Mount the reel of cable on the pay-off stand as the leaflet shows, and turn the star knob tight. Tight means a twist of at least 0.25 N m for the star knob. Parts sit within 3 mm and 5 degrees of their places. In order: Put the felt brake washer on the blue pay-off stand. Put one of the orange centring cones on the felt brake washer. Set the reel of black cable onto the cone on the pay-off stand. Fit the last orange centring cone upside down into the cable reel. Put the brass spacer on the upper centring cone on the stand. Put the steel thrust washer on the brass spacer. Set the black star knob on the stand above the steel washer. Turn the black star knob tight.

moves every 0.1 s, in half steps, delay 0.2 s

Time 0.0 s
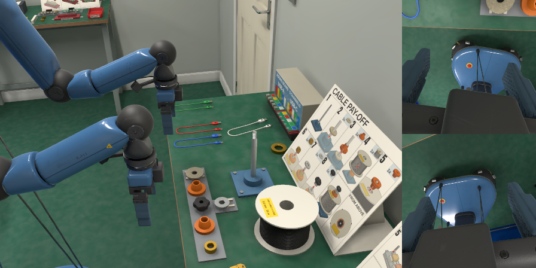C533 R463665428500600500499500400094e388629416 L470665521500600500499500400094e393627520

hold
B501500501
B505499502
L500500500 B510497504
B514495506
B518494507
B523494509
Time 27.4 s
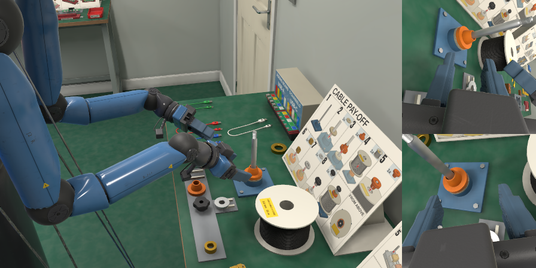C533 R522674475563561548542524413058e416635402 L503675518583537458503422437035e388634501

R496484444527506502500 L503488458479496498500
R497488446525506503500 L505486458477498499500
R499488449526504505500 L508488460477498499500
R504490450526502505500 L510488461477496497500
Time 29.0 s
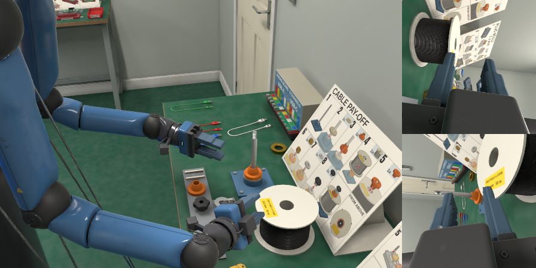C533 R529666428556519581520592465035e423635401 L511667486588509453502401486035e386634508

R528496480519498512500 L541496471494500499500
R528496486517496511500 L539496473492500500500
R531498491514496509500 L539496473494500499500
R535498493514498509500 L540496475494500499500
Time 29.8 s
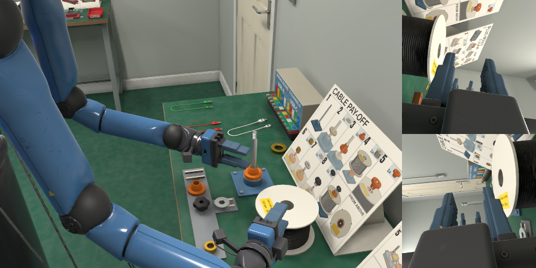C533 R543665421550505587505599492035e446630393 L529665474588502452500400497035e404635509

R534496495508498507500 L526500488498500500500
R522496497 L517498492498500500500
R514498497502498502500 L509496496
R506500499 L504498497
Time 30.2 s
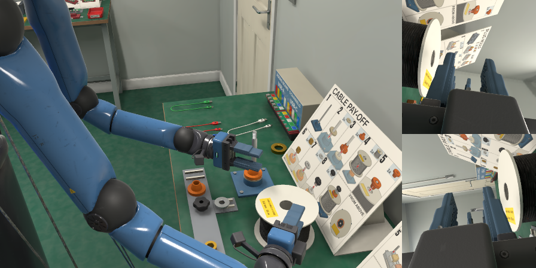C533 R551665420548501588501600499035e457625390 L536665471588501452500400499035e411635508

hold
L500500500
hold
R500500500
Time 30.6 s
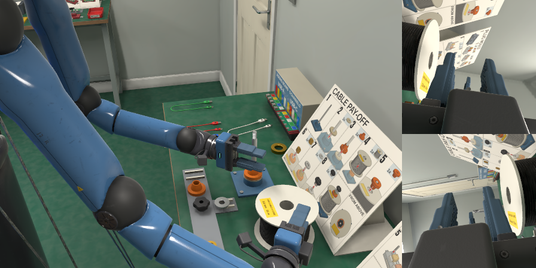C533 R552665420547500588500600500035e459624389 L537665470588501452500400499035e412635508

R500510500e498512500 L500508500e500510500
R500526500e496528501 L500526500e500526500
R500540500e498540500 L500540500e500538500
R500548500e504540499 L500548500e502542500
R500552500e510536498 L500552500e504542499
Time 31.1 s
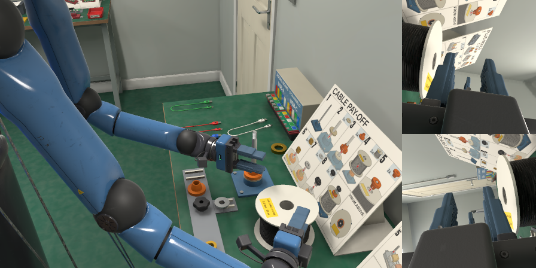C533 R552669420547500588500600500035e459629389 L537669470588501452500400499035e412640508

R500546500e504538499 L500546500e502540500
R500538500e498542500 L500538500e500540500
R500528500e489548504 L500526500e496542501
L498512500
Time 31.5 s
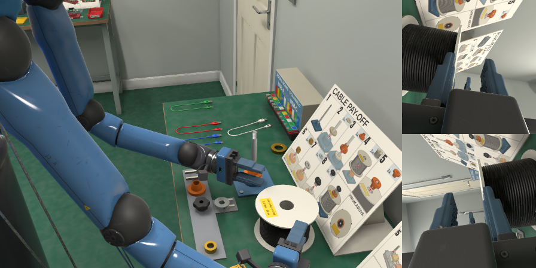C533 R553679420547500588500600500035e460638389 L537680470588501452500400499035e412649508

hold
hold
hold
hold
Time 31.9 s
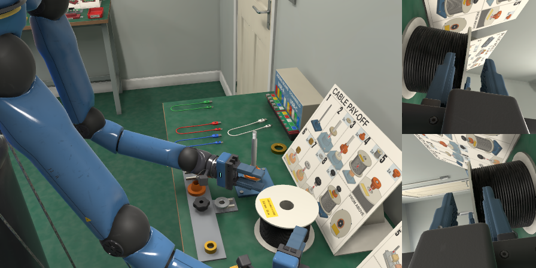C533 R553682420547500588500600500035e459641389 L537682470588501452500400499035e412652508

R500502502 L502500500
R501502504 L505500497
R504500507 L509500496
R504500509 L511498496
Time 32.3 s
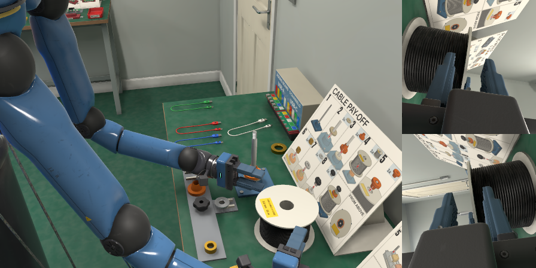C533 R553682420547500588500600500035e459641389 L537682470588501452500400499035e412652508

R507502513 L513498495498498498500
R507502515500502502500 L515500493
R509502514 L517502492500500500500
R507502515 L516500490
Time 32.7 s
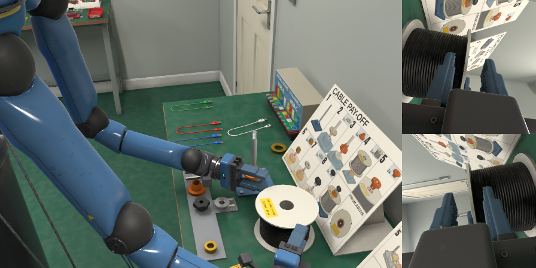C533 R554682423547500588500600500035e460641390 L540682469588499453500400500035e415652507

R510500516 L516500490
R510500516 L514502491
R509500512 L515500493
R504502511 L513500495
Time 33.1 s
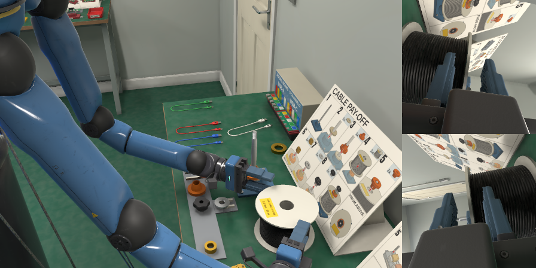C533 R556683426548500588499600500035e462640391 L544682466588500453500400500035e420651506

R504502509 L509498496
R503500505 L504500499
hold
L500500500
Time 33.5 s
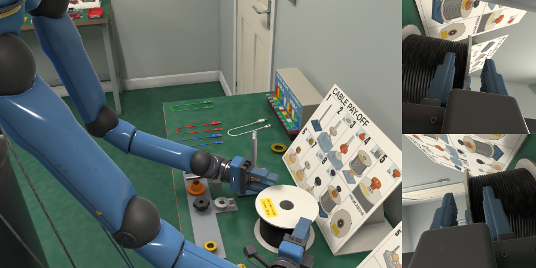C533 R557683428548500588499600500035e464639392 L546682466588500453500400500035e422650506

hold
R500500500500500500465 L500500500500500500465
hold
R500498500
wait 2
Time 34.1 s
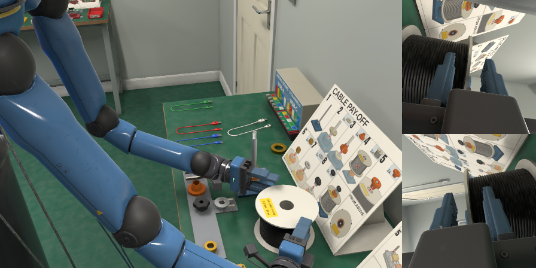C533 R557683428548500588499600500035e464639392 L546683466588500453500400500029e422650506

hold
hold
hold
hold
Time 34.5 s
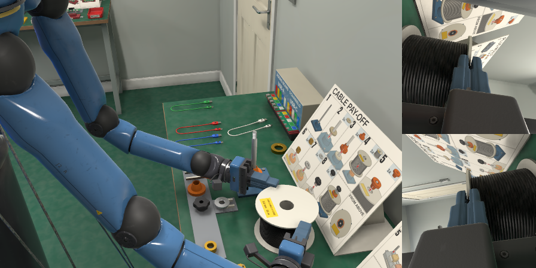C533 R557683428548500588500600500004e464639392 L546683466588500453500400500004e423650506

hold
R500500500 L498496500
R500488500e498488500 L498484500e498486500
R500468500e498470500 L500466500e500468500
R500448500e494462501 L500446500e500458500
R496440501e488466502 L496438499e496460501
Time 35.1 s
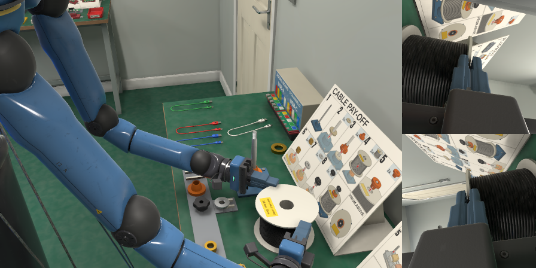C533 R558680428548501588499600500004e464636392 L547680466588501453501400500004e422647506

R494446499e490464502 L494444499e496460501
R496454501e498460500 L496450501497500496500e500458500
R500458500e502458500 L500454500e502458500
R502458500e502458500 L502456500e502460500
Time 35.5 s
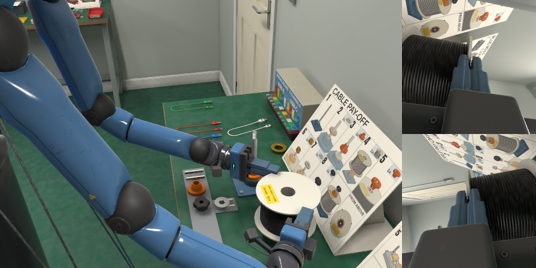C533 R557669428548500588499600500004e462628392 L546669466588500453500400500004e421638506

R500464500e504458499 L500460500e504460499
R496476501e510460498 L496474501e506464499
L496486501
hold
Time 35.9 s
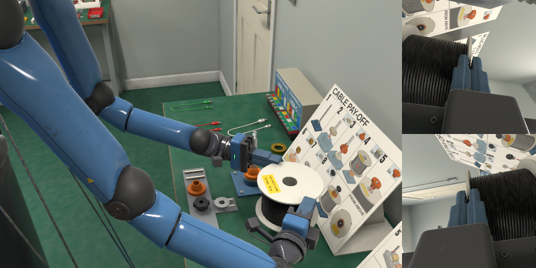C533 R558662428548500588500600500004e463619392 L547662466588500453500400500004e422630506

hold
hold
hold
R498494500 L498492500
